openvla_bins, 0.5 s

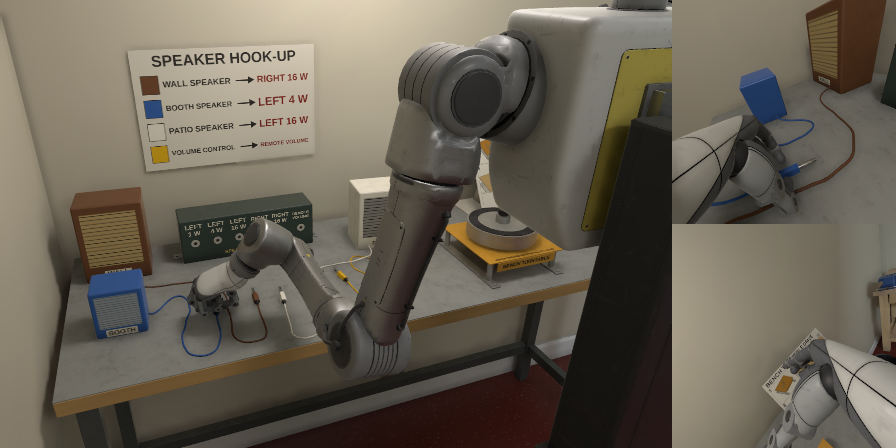R 507 -353 1234, -73 24 64, 59 -23 77, 104, tips 9 -10 133, 25 112 135, 7 113 135, -11 113 131. L -265 185 1139, -10 73 68, 95 -12 27, 12, tips 16 -31 122, 18 -70 124, 7 -47 80, -11 -43 72. Base. Camera 675, 1 -90 -43

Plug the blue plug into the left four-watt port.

128 128 128 128 128 128 255 128 128 128 128 128 128 128 128 128 128 128 128 128 130 129 128 128 128 0 128 124 129 128 133 128 128 128 128 128 128 128 128 128 128
